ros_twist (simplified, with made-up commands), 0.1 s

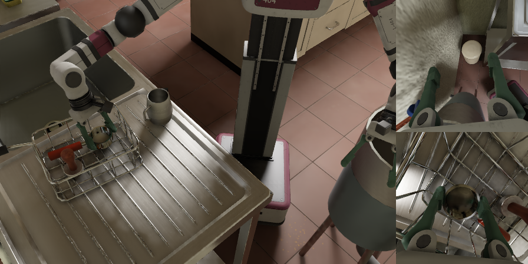R 442 -500 35, 15 27 -95, 88 -48 0, 68. L 534 224 122, 62 -28 -73, -39 -92 2, 100. Camera 1110 -124 896, -64 -8 -76, -13 99 0

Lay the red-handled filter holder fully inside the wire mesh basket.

right_twist: {linear: {x: 0.000, y: 0.000, z: 0.000}, angular: {x: 0.00, y: 0.00, z: 0.00}}
right_gripper: {position: 0.086}
left_twist: {linear: {x: 0.000, y: 0.000, z: 0.000}, angular: {x: 0.00, y: 0.00, z: 0.00}}
left_gripper: {position: 0.100}
